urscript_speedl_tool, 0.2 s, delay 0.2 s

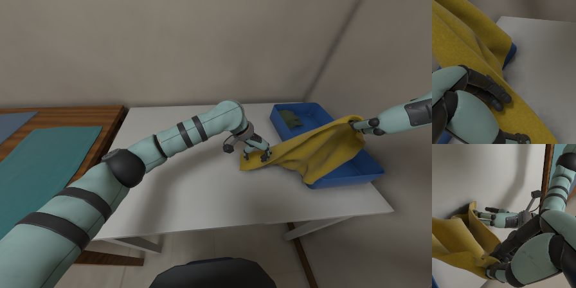R 310 199 230, 15 71 69, -94 32 -13, 0, tips 12 29 105, 18 41 105, 6 42 106. L 145 412 293, 5 100 0, -100 5 8, 41, tips 13 -12 105, 18 -66 106, 3 -66 105. Base. Head -6 37. Camera 494, 1 76 65, 100 -2 0

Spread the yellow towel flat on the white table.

speedl(in_tool([-0.011, 0.026, -0.001, 0.00, 0.00, 0.00]), a=5) # right
rq_move(255) # right
set_thumb([0.000, 0.000, 0.000]) # right
set_index([0.000, 0.000, 0.000]) # right
set_middle([0.000, 0.000, 0.000]) # right
speedl(in_tool([-0.028, 0.106, 0.097, -0.09, -0.03, 0.10]), a=5) # left
rq_move(125) # left
set_thumb([0.000, 0.000, 0.000]) # left
set_index([0.000, 0.000, 0.000]) # left
set_middle([0.000, 0.000, 0.000]) # left
set_base([0.000, 0.000, 0.00])
set_head([0.00, 0.00])
